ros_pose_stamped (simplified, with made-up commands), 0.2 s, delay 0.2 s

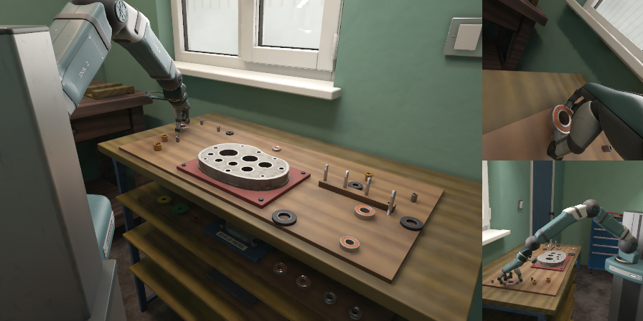R 696 -275 14, 0 0 -100, 91 -42 0, 30, tips 15 16 110, 16 77 109, 6 45 63. Base. Camera -421 -224 385, 88 -22 -41, -24 -97 1
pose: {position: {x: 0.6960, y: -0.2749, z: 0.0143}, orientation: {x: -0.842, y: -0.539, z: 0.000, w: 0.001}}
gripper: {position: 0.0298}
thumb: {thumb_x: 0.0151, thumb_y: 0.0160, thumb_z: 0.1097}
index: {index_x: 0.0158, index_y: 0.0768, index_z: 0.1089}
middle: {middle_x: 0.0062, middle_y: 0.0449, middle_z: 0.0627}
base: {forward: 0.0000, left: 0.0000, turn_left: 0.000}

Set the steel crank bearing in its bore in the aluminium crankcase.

pose: {position: {x: 0.6693, y: -0.2831, z: 0.0373}, orientation: {x: -0.850, y: -0.527, z: 0.000, w: 0.000}}
gripper: {position: 0.0147}
thumb: {thumb_x: 0.0155, thumb_y: 0.0235, thumb_z: 0.1083}
index: {index_x: 0.0165, index_y: 0.0693, index_z: 0.1070}
middle: {middle_x: 0.0063, middle_y: 0.0450, middle_z: 0.0624}
